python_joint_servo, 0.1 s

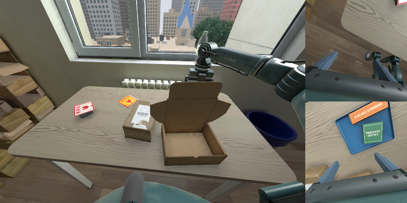R joints 101 43 -95 68 -83 95 -138, 564 -317 145, -1 1 -100, -30 -95 -1, 107. L joints 17 105 -6 103 107 -98 11, 340 490 204, 0 0 -100, 0 -100 0, 110. Torso joints 258. Base. Head -8 38. Camera 115 -12 449, 78 -11 -61, -14 -99 0
right.servo_j([1.757, 0.755, -1.662, 1.192, -1.449, 1.656, -2.401])
right.gripper.move(0.107)
left.servo_j([0.305, 1.839, -0.109, 1.799, 1.870, -1.707, 0.193])
left.gripper.move(0.110)
torso.move(0.258)
base.move(0.000, 0.000, 0.000)
head.move(-0.142, 0.659)

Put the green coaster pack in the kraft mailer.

right.servo_j([1.720, 0.773, -1.669, 1.061, -1.478, 1.629, -2.509])
